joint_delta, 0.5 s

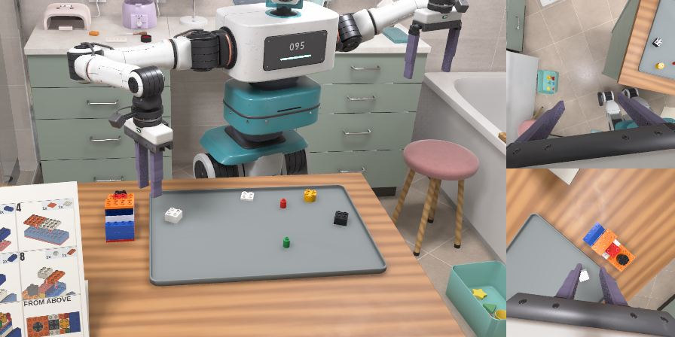R joints 97 96 -88 109 -88 99 91, 331 -505 106, 0 0 -100, -98 -21 0, 44. L joints 138 58 -104 107 -58 109 -129, 364 288 297, 0 0 -100, 0 -100 0, 128. Torso joints 343. Base. Camera 1511 -936 838, -75 45 -48, 49 87 5

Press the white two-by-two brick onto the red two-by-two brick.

R449470472568485424345500
